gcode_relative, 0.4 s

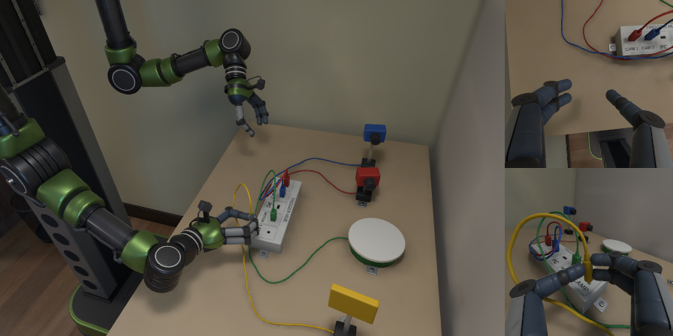R 575 -96 94, 74 67 -7, 66 -71 24, 6, tips 0 -13 127, 12 10 130, -12 10 130. L 476 218 137, 42 -7 -90, -16 -99 0, 50, tips 0 34 146, 12 -33 147, -12 -33 147. Base. Camera 778 -610 705, -28 72 -64, 94 32 -5

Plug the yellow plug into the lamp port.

T1 G91 G1 X26.5 Y8.9 Z-10.3 A9.3 B3.7 C-8.4 S0.0
T2 G91 G1 X0.0 Y0.0 Z0.0 A0.0 B0.0 C0.0 S50.1
